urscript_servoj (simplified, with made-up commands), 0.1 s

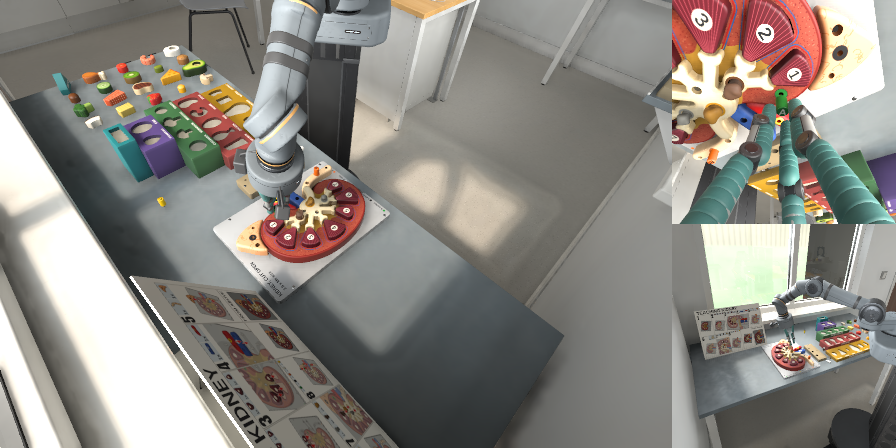R joints -33 41 70 59 -33 77 95, 597 -24 61, -26 -15 -95, 86 -49 -15, 17. Torso joints 812. Base. Camera 1079 135 653, -60 -2 -80, -10 99 4
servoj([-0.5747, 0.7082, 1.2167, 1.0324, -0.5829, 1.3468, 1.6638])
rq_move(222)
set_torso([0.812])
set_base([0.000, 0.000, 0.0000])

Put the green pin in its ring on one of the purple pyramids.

servoj([-0.5772, 0.7115, 1.2342, 1.0286, -0.5768, 1.3272, 1.6733])
rq_move(233)
